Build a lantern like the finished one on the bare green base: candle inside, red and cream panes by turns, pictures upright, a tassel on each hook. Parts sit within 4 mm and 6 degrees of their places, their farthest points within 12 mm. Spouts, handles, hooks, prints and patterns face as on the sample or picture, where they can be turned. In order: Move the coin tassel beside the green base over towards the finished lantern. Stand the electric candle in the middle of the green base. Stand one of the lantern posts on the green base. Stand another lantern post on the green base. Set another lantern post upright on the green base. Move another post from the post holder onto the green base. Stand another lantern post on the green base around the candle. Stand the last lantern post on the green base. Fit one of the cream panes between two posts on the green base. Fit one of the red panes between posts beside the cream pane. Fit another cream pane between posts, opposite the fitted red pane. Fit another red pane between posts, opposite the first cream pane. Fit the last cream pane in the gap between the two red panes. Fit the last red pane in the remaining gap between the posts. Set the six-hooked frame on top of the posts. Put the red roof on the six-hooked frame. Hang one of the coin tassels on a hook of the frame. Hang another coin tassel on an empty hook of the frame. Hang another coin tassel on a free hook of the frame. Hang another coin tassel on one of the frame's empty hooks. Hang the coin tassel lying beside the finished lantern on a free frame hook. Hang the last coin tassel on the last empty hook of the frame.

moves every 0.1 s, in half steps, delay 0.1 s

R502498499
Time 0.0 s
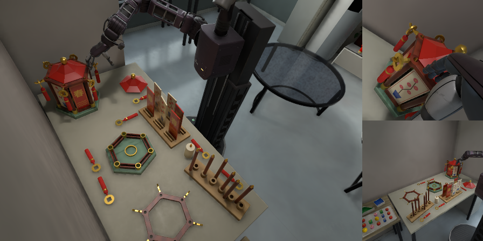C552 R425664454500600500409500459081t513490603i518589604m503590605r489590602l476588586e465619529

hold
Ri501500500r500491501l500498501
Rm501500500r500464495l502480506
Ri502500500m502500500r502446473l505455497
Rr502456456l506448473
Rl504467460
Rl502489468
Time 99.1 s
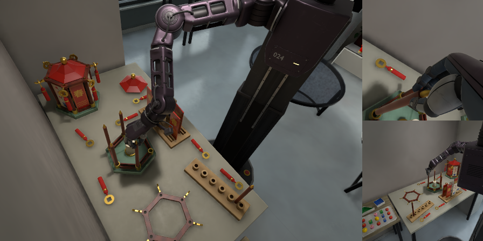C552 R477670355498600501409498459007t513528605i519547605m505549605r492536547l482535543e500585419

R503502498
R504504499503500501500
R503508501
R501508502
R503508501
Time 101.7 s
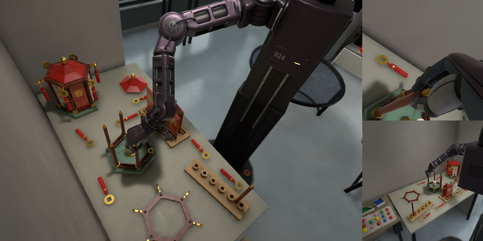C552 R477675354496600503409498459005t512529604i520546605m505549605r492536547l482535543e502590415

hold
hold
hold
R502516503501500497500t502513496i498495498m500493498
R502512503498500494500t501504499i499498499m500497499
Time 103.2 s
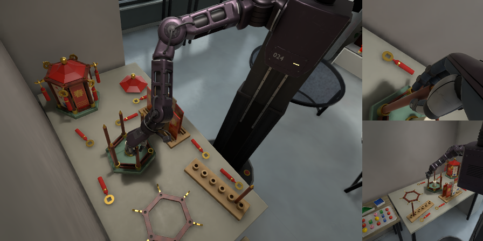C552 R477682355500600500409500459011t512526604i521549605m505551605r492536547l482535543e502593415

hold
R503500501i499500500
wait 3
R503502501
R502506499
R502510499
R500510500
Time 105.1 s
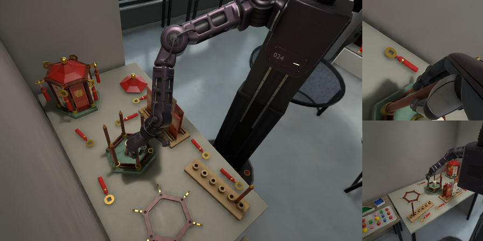C552 R477688354500600500409500459011t512527604i520549605m505551605r492536547l482535543e505598413

R503518501
R501520502
R501524502t500503499
R501528502
R501532502
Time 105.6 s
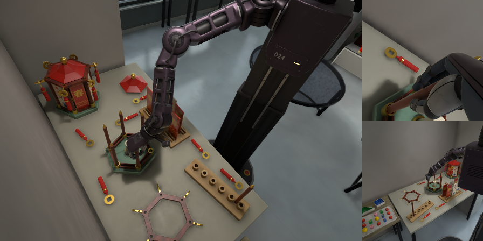C552 R477689354500600500409500459011t512526604i520549605m505551605r492536547l482535543e505599412

R503530501t501503499
hold
R501530502
Rt501504500
R501528502
hold
R502524503t501497500i500508500m500506500r500500502l500498502
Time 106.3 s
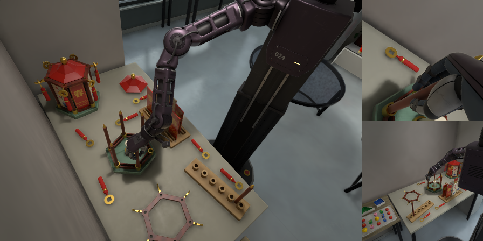C552 R477690354499600500409499459011t512527604i520549605m505551605r492536547l482535543e506600412

R502516503t501496500i500509500r500499503l500499503
R501508502t501495500m500506500r500498506l500499504
R501502502t500496500l500499502e497492499
R503498501r500500503l500500501
Rr500500502l500500501
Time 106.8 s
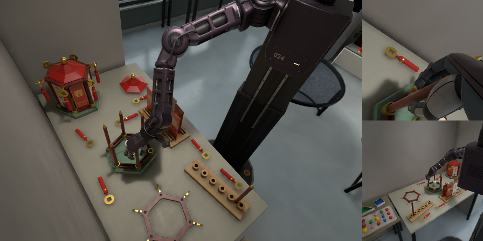C552 R477690354500600500409500459022t513522604i520557605m505557605r492534551l482534547e505599412

R504494499r500500502
R503484501l500500501
R503466501l501499502
R503444501r500500501
R503440501
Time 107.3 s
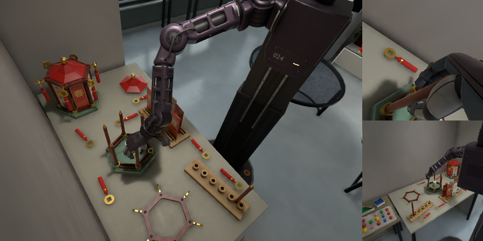C552 R476687354500600500409500459024t513521604i520558605m505558605r492534555l482534548e504596413

R503452501l500500501
R503472501
hold
hold
hold
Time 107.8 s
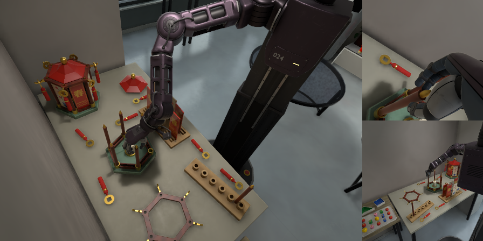C552 R477677354500600500409500459024t513521604i520558605m505558605r492534556l482533550e501590417

hold
hold
R501500502
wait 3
R503486501
R504470499e494478509
R509442499500498500500e488460515
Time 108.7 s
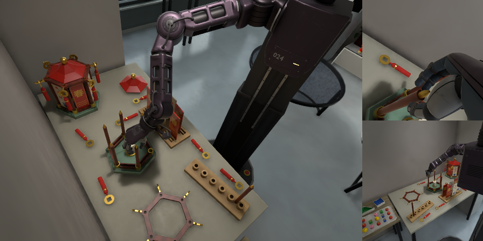C552 R476675355500600500409500459024t513521604i520558605m505558605r492534556l482533550e501590417

R517420496500496500500e486450519
R537412490500490500500e488450525
R559418484500482500500e492456520
R583440476500474500500e496466505
R600464469500468500500e501482487
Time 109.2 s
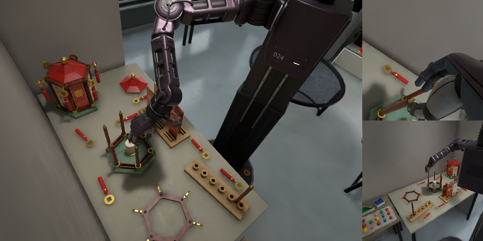C552 R484657352500600500413500451024t513521604i520558605m505558605r492534556l482533550e498579422

R612488466500464500500e505496475
R614502465500462500500e509502463
R613512467502462499500
R613512467502462499500
R613512467500462500500
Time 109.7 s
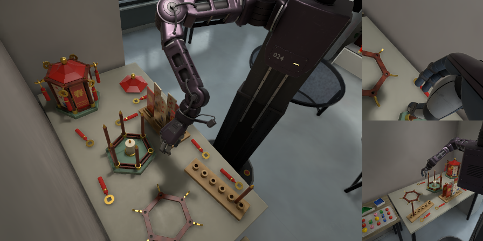C552 R511656344500600500432500427024t513521604i520558605m505558605r492534556l482533550e500578414

R612510466499462498500e522514447
R615512466499460498500e526510442
R614512465500460500500
R613512467500462500500
R612510466500462500500e537516441
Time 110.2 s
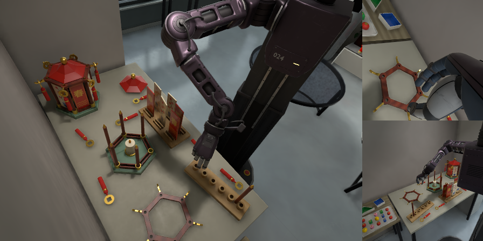C552 R539659335500600500460500408024t513521604i520558605m505558605r492534556l482533550e506581400

R613510467499462498500e546510435
R612510466499462498500
R613512467499462498500
R610512467500464500500
R607512469500466500500
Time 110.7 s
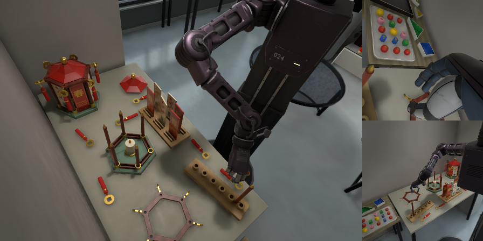C552 R564661327500600500489500401024t513521604i520558605m505558605r492534556l482533550e517585385

R595512472500470500500e553526460
R564518484499480498500e536530478
R533522492499490498500e520526491
R511516498e509516499
hold
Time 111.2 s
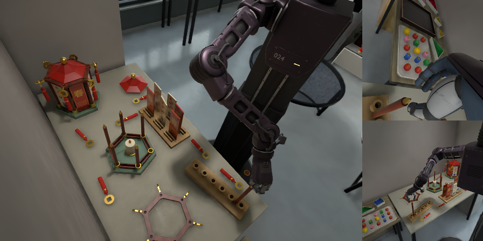C552 R583666321500600500510500401024t513521604i520558605m505558605r492534556l482533550e528591376

R501500502
hold
hold
R501510502
R501522502
R501536502
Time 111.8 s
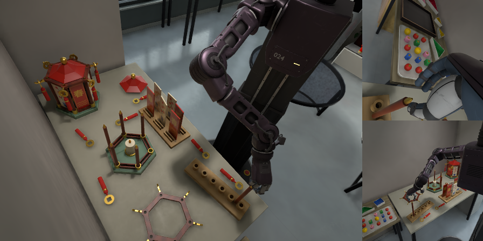C552 R583667321501600500510500401024t513521604i520558605m505558605r492534556l482533550e529592376

R503544501499500503500
R503542501e508542512
R501532502t500505500i500496500m500496500e504540514
R499518503
R501508502i500496500m500496500
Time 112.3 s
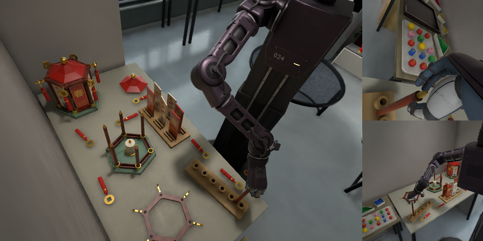C552 R583676321500600500510500401024t513521604i520558605m505558605r492534556l482533550e531601378

Rt500504500i500496500m500496500
Rt500504500i500496500m500496500
Ri500496500m500496500
Rt500504500i500496500m500496500
Rt500499500i500495500m500501500
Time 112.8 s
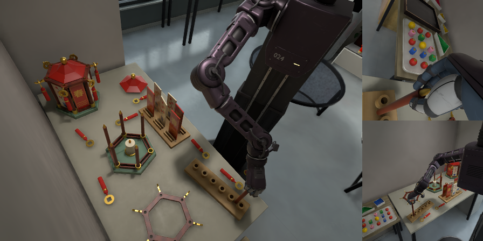C552 R583678321500600500510500401011t513528604i520551605m505552605r492534556l482533550e531602379

Rt500502500i500499500m500499500
Rt500507498i499499499m500498499r500500499l500500499
Rt501511497i499498499m500496499r500500497l500500498
Rt501508498
Rt501508497i499496498m500496498l501500498
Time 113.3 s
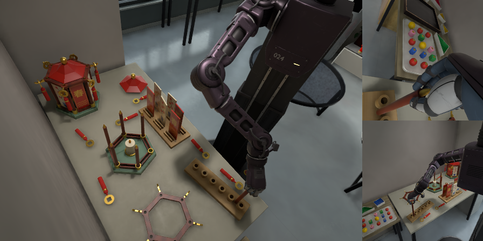C552 R583678321500600500510500401009t513528605i520550605m505551605r492534555l482533550e531602379

Rr500500498l501500498
Rr500500498
Rr500500498l500500498
Rr500500498l500500498
Rt500508498r500500498
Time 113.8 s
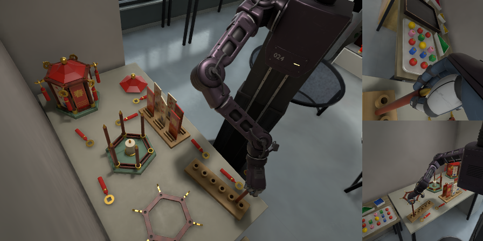C552 R583678321500600500510500401008t513529604i520550605m505550605r492534551l483533546e531602379

R503494501t500509497i499495499m500496498r500500498l500500498
R503482501r499501498
R497462502l500501499
R488440508500502500500m500495498
R472430516500508500500r500501499
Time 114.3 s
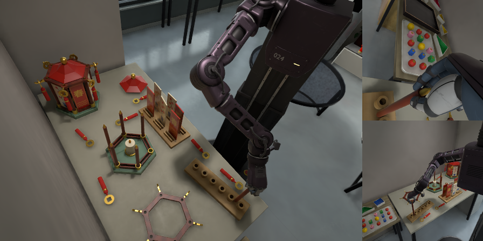C552 R583675321500600500510500401008t513529604i520550605m505550605r492534548l482533544e530600378

R451434531500514500500t501510497l500501499e449452527
R430454542501518502500t501511497i499495498r500501499e440460543
R415476550501520502500r500501499e436478560
R408494553501524502500e440494569
R404502555500526500500e444492574
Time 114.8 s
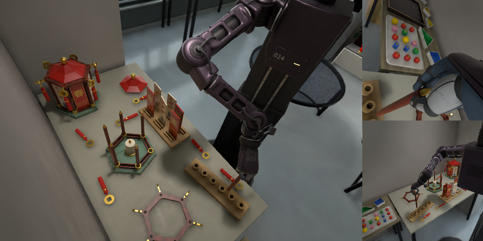C552 R569661329499600500499500400008t513529604i520550605m505550605r492536547l482535543e517591387

R407506555500524500500
R406506554501524502500
R408506553501524502500
R406506554501526502500e465492581
R405504556500526500500e469486583
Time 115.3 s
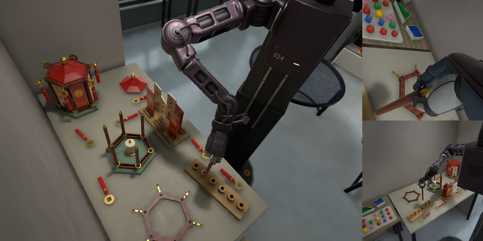C552 R545662343499600500477500403008t513530604i520550605m505550605r492536547l482535543e504590407

R406504554501526502500e474484580
R406504554501526502500e480486578
R408504553501524502500e485488578
R406504554499524503500e488484575
R406504554499524503500
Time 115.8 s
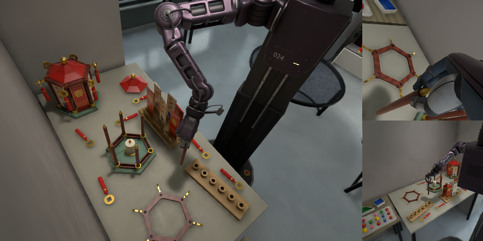C552 R523663355499600501458500409008t513530604i520550605m505550605r492536547l482535543e498586427

R406504554501526502500
R404504555500526500500
R411508550500524500500
R424514544501520502500
R445518530499514503500e502498521
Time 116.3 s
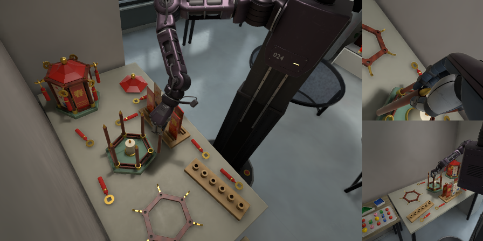C552 R497665370499600501438500421008t513530604i520550605m505550605r492536547l482535543e498584443

R471522515e500500500
R492520506e501506497
R500512500500502500500
hold
hold
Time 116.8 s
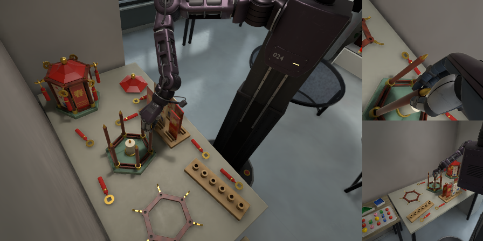C552 R489670375498600501433499425008t513530604i520550605m505550605r492536547l482535543e498584445

hold
hold
hold
R503498498
hold
hold
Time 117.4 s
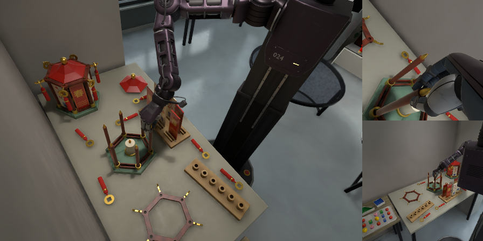C552 R489670374498600501433499426008t513530604i520550605m505550605r492536547l482535543e498584445

hold
hold
R503500498499498498500
R503502498
R504504499499500498500
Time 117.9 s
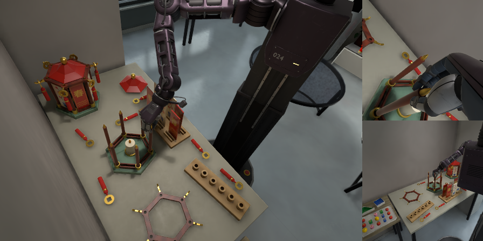C552 R489670374498600500433499425008t513530604i520550605m505550605r492536547l482535543e498584445

R503506501
R502508499
R502508499
R502508499
R503506501
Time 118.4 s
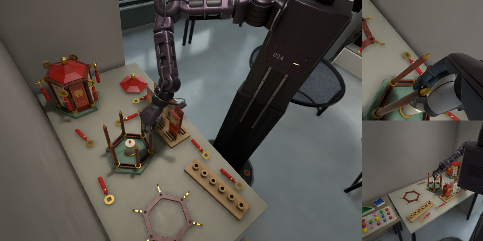C552 R489672374499600500433499426008t513530604i520550605m505550605r492536547l482535543e498585444

R503506501
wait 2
Rt500512495i500494498m499494498
R501508502499500503500t501515494i499493497m499493497
R504510502498500504500t501516494m499492497
R504514502
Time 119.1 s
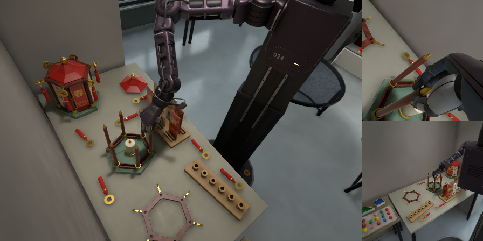C552 R489672374498600499433498425006t513530604i520549605m504550605r492536547l482535543e498586444

R501516502i499493498
R501518502500500500500
R501522502
R501524502
R501524502
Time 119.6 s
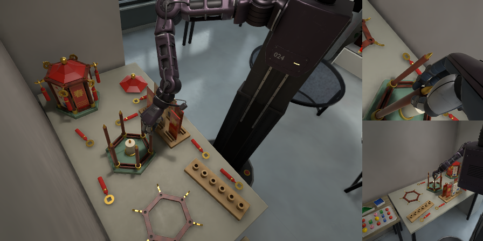C552 R489673374497600497433496425006t513531604i521549605m504550604r492536547l482535543e499587444

R499526503
R499530503
R502530503
R502530503
R501528502
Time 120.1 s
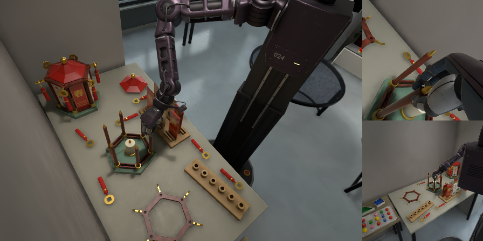C552 R489676374497600497433496426005t513532603i521549605m504550604r492536547l482535543e499589443

R501526502
hold
R502520503
hold
hold
R501514502503500498500t501511496i498494498m501494498
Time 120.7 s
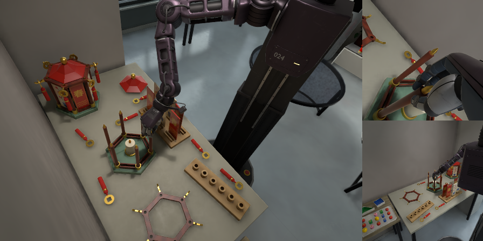C552 R489677374497600497433496426005t513532603i521549605m504550604r492536547l482535543e499590442

R501510502504500495500t500504499i499498499m500498499
R500506500506500494500t500499500i500501500m500501500
R500502500t500499500
R500502500503500498500
hold
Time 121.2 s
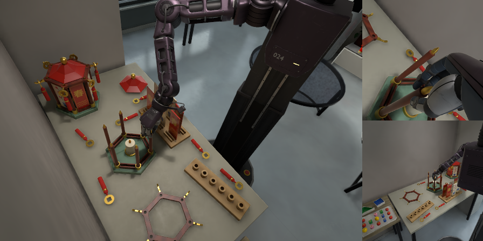C552 R489677374500600499433499425009t513529604i521551605m504551604r492536547l482535543e499589442

R503510501
R503520501
R503526501
R503524501
R503516501
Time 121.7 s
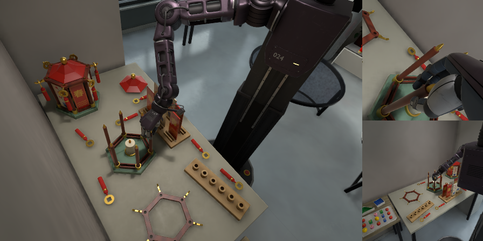C552 R489681374500600500433500425009t513529604i521551605m504552605r492536547l482535543e499591441

hold
Rt500502499
Ri500501500
hold
R502504499m499500500
R502506499
R501508497i500499500
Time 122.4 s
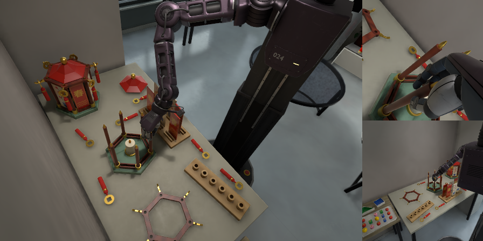C552 R489682374500600500433500426009t513530603i521552605m504552605r492536547l482535543e499592440

R499510498t500501500m500499500
R499512498
R501512497m501499500e501506487
R501512497
R501512497
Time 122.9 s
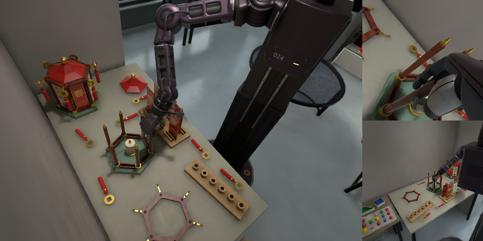C552 R489684374500600500433500426009t513530603i521551605m503551605r492536547l482535543e500593439

R502514499t500502500
R502514499
R502514499
R502512499
R502512499
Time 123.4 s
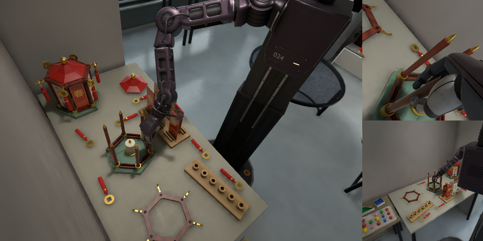C552 R489688373500600500433500426009t513529604i521551605m504551605r492536547l482535543e500595437

R503514501
R503518501
R501520502
R501524502
R501526502t501503500
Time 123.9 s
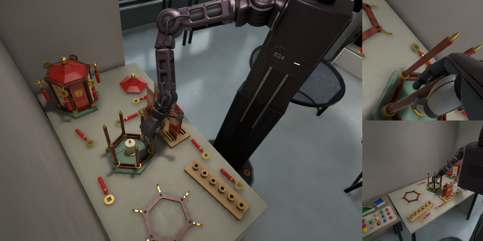C552 R489689373500600500433499426009t512529604i521551605m504551605r492536547l482535543e500596436

R501530502
R501532502t501504499
R501534502
hold
Rt502505499
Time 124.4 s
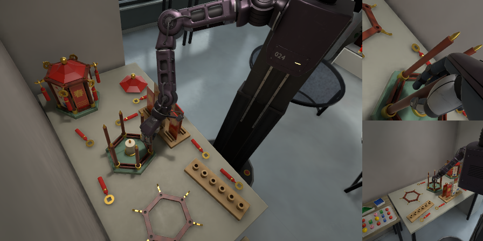C552 R489689373499600499433498426010t512528604i521551605m504551605r492536547l482535543e501597436

Rt502506498
hold
Rt502500499i500506500m500506500
R502524503t502497499m500507500r500498502l501498502
R502514503t502496500i499506500m501506500r500498505l500499504
R501506504t501495500r500499504
R502500503t499495501r500500503l500500502
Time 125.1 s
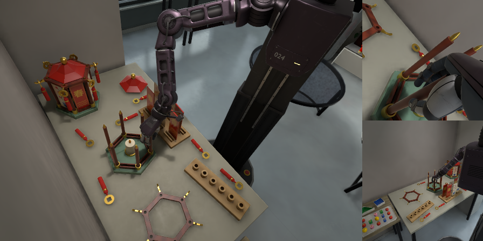C552 R489689373499600499433499426019t514525603i520557605m504558605r492534550l482533545e501597436

R504500502r500500502l500499504
R503498501m500500501
R502490499r500500502
R502476499r500500502
R502452499e491464511
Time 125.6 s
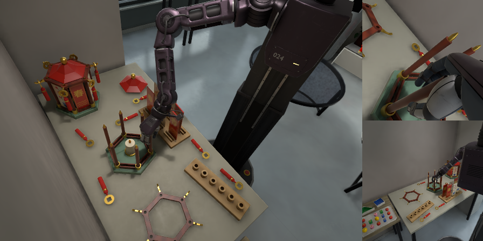C552 R489688373500600500433500425024t513521604i520558605m505558605r492534553l482532550e500596437

R503436501r500500502
R503442501
R503460501
R503480501
hold
